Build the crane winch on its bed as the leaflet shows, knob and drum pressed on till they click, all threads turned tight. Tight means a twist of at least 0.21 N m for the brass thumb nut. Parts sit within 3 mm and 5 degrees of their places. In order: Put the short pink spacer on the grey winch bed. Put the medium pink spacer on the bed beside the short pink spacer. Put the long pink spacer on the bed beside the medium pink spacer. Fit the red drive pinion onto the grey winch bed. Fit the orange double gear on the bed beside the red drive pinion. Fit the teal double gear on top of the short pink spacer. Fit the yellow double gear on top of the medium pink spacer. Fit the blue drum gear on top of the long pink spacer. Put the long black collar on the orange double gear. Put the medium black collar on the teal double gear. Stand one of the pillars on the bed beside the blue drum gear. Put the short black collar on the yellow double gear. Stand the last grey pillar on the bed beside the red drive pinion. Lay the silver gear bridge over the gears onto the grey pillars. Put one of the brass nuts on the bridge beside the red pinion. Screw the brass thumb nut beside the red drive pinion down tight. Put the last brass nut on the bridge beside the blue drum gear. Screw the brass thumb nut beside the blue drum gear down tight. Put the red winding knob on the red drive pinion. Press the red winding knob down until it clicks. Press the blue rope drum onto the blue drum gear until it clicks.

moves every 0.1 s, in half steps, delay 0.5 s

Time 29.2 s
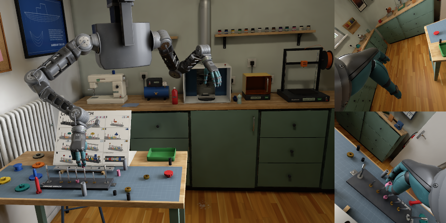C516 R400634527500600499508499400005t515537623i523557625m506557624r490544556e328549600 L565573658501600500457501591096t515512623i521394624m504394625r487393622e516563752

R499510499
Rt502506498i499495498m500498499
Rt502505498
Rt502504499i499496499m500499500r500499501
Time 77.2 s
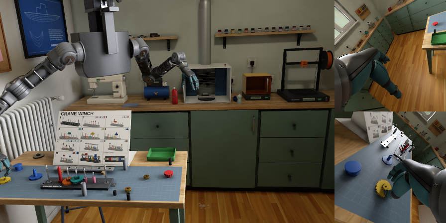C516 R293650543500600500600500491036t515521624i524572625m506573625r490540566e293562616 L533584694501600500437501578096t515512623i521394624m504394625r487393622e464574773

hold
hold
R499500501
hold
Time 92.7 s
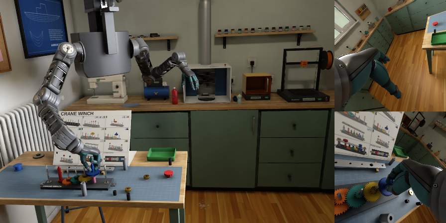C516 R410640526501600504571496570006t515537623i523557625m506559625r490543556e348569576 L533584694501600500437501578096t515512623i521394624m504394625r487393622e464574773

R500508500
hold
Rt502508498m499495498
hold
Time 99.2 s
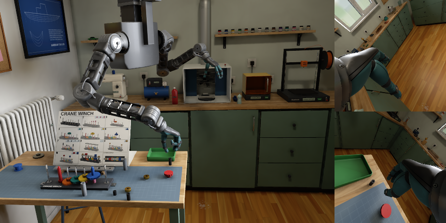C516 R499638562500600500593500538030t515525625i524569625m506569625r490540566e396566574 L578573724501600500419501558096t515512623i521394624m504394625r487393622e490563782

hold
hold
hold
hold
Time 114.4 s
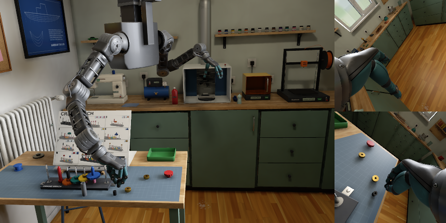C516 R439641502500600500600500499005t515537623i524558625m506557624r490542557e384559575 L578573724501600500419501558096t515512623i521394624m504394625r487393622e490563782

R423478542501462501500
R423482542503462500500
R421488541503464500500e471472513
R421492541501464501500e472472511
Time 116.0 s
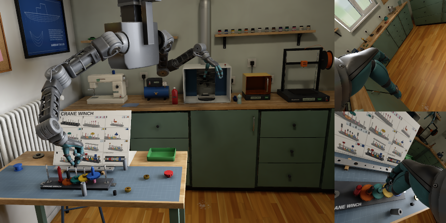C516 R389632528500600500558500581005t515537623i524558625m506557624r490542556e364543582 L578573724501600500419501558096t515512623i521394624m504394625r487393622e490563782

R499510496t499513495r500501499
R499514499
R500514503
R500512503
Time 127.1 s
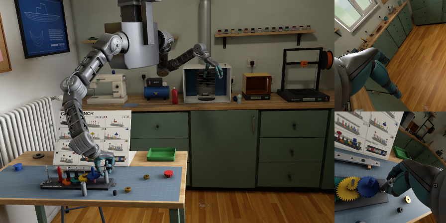C516 R424643524499600507561495579025t515529624i524569625m506567625r490543556e384555571 L579573724501600500419501558096t515512623i521394624m504394625r487393622e490563782

R531472456499540499500r500500501e501498499
R537504445497538500500
R536534447497538500500
R531554456497538500500
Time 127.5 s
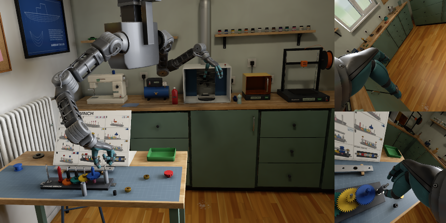C516 R425629522500600505580497559036t515521624i524572625m506572625r490540565e373548575 L578573724501600500419501558096t515512623i521394624m504394625r487393622e490563782

R522568467496538501500
R517572474496538501500
R514566480496538501500
R511556485496538501500
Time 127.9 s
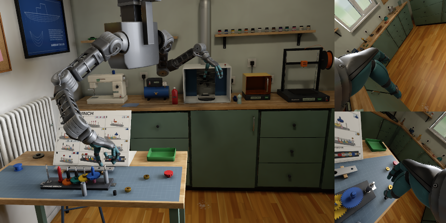C516 R433631511501600504594497534036t515521625i524572625m506572625r490540566e376550573 L578573724501600500419501558096t515512623i521394624m504394625r487393622e490563782

R505542490497534503500
R503528495497526503500
R501514499499514501500
hold
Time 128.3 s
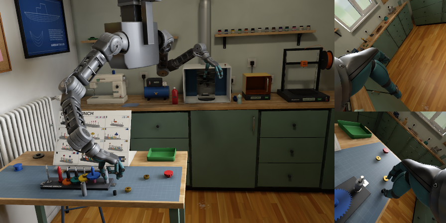C516 R437645506501600502600499506036t515521625i524572625m506572625r490540566e384558574 L578573724501600500419501558096t515512623i521394624m504394625r487393622e490563782

hold
R500500500
R500502500t500503500i500497501m501497501
R500516500t500506499i499498500m500499500
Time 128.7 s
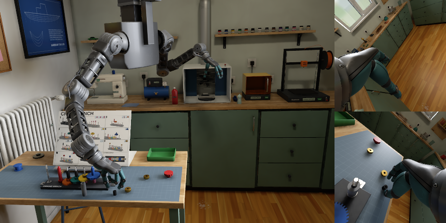C516 R437650505500600501600500490036t515521625i524572625m506572625r490540566e385561577 L578573724501600500419501558096t515512623i521394624m504394625r487393622e490563782

R499528499t500503500i500498500m500498500
R500532500
R499524499
R500514500m500499500
hold
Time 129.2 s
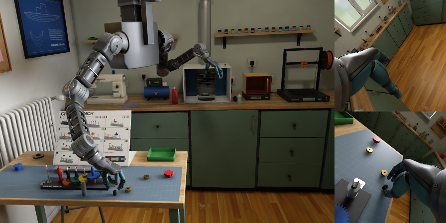C516 R437653505500600501600500490031t515525624i524570625m506571625r490540566e386562577 L578573724501600500419501558096t515512623i521394624m504394625r487393622e490563782

hold
hold
Rt500512500i500488500m500489500
hold
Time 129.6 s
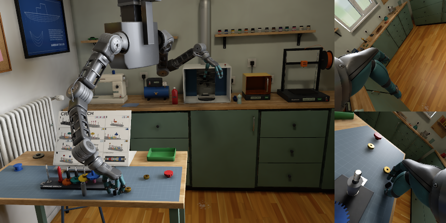C516 R437657505500600501600500491030t515525625i524570625m506570625r490540566e390564576 L578573724501600500419501558096t515512623i521394624m504394625r487393622e490563782

Rt500503500i499498500m500499500
Rt501508498i499496499m500497499r500500499
Rt500503499m500498500r500500501
Rt501510497i499493498m500494498r500501499
Rt501514495i499492498m500493497r500500497
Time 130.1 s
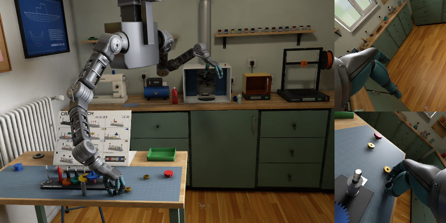C516 R437657505500600500600500491011t515534625i524560626m506560625r490540566e390564577 L578573724501600500419501558096t515512623i521394624m504394625r487393622e490563782

Rt501516495i499492498m500493497
R500496500t501514495r500500497
R500486500t501514495i498492497m500493497r500500497
R497472500500496500500t501513495
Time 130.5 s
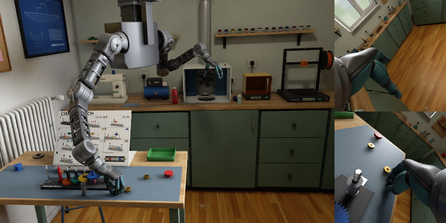C516 R437657505500600500600500491007t516537624i523558625m506559625r490541565e390564577 L578573724501600500419501558096t515512623i521394624m504394625r487393622e490563782

R494458503500486500500t500512495i498493497r500501497
R488442508500476500500t500511496m499494498e462466491
R476426516500468500500i499494498r500501497
R462418523500462500500t501513495i499493497m499493497
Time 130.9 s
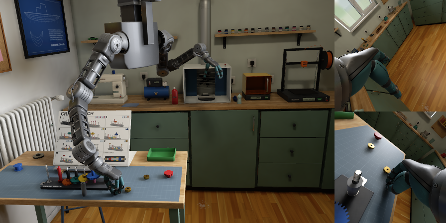C516 R437656505500600501600500490005t516538624i524558625m506559625r490540561e389564577 L578573724501600500419501558096t515512623i521394624m504394625r487393622e490563782

R452416530501462499500t501514495m500493497r500501498
R438430539501462499500
R424452547503462500500r500501499
R414478553503462500500
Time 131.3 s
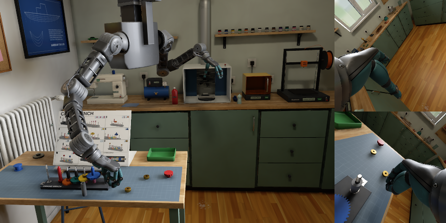C516 R433641507500600500600500510005t515538624i523557625m506559625r490541557e381557576 L578573724501600500419501558096t515512623i521394624m504394625r487393622e490563782

R411498556501464499500e464478529
R414512553501464501500
R425518545501462501500
R447522531501466501500
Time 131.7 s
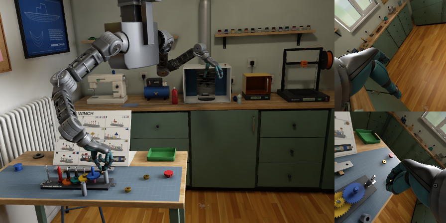C516 R419628516500600500593500537005t516538623i524557625m506559625r490543556e369547579 L578573724501600500419501558096t515512623i521394624m504394625r487393622e490563782

R472524517501472501500
R490518507500480500500
R497508500500490500500
hold
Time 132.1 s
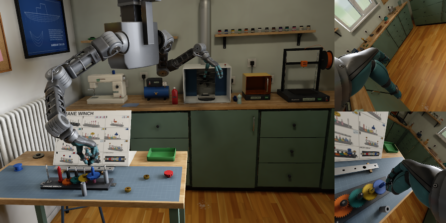C516 R403630525500600500581500559005t516538623i524557625m506559625r490543556e363544584 L578573724501600500419501558096t515512623i521394624m504394625r487393622e490563782

hold
hold
R496504498501500499500
R495508497503500497500
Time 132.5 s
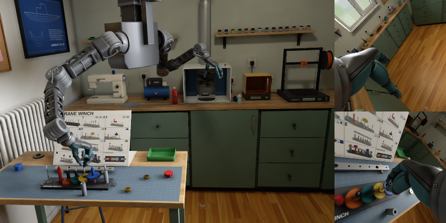C516 R400634528500600500571500570005t516538623i524557625m506559625r490543556e364544582 L578573724501600500419501558096t515512623i521394624m504394625r487393622e490563782

R497510497
R499514499
R500514500
R500512503
hold
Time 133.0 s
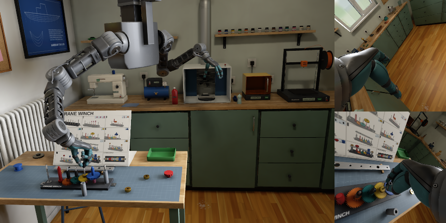C516 R399635527501600501571498570005t516538623i524557625m506559625r490543556e365545581 L578573724501600500419501558096t515512623i521394624m504394625r487393622e490563782

R500502500
hold
hold
R500516500
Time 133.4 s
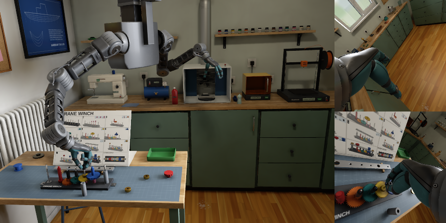C516 R399637527501600501571498570005t516538623i524557625m506559625r490543556e367546581 L578573724501600500419501558096t515512623i521394624m504394625r487393622e490563782

R500532500
R500532500
R500520500
hold
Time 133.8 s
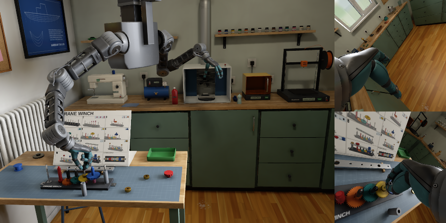C516 R399638527501600501571498570005t516538623i524557625m506559625r490543556e367546581 L578573724501600500419501558096t515512623i521394624m504394625r487393622e490563782

R500502500
hold
hold
R500498500t501507498i499497499m500496498
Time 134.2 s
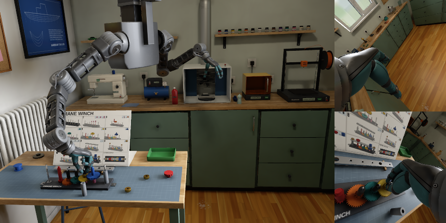C516 R399643527501600501571498570005t516538623i524557625m506559625r490543556e370550580 L578573724501600500419501558096t515512623i521394624m504394625r487393622e490563782

R500496500t500501500i500499500m500499500
R499494499t500498500i500502500m500502500
R499492499499502499500t500496500i500504500m500504500
R500482500499510499500t500489500i500511500m500511500r500499502
R501472501500520500500t500486500i500515500m500514500r500499505e475482517
R500460500501528501500i500510500m500509500r500499506e468476524
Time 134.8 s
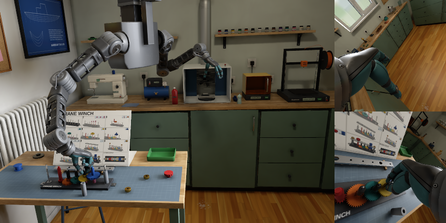C516 R399643527501600501571498570007t516537624i524558625m506559625r490543556e370550580 L578573724501600500419501558096t515512623i521394624m504394625r487393622e490563782

R502450496500534500500i500504500m500503500r500499506e464478532
R505452482500538500500r500499505e476486524
R508464464500538500500e491494508
R514486447500536500500r500500502e509504489
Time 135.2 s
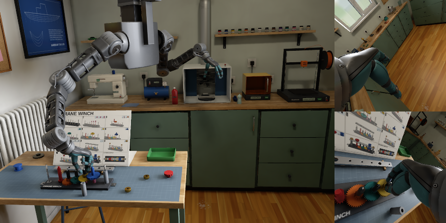C516 R399640527502600501575498566022t516529624i524566625m506567625r490542557e367547582 L578573724501600500419501558096t515512623i521394624m504394625r487393622e490563782

R515506441500536500500r500500501
R514522444499538501500
R511534450499538501500
R509536459499536501500
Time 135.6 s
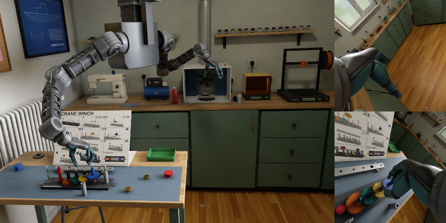C516 R399631524501600501589499545036t515521624i524573625m506573625r490541564e362544587 L578573724501600500419501558096t515512623i521394624m504394625r487393622e490563782

R509534468499536501500
R504528480499532501500
R500520492500524500500
R500510497499514499500
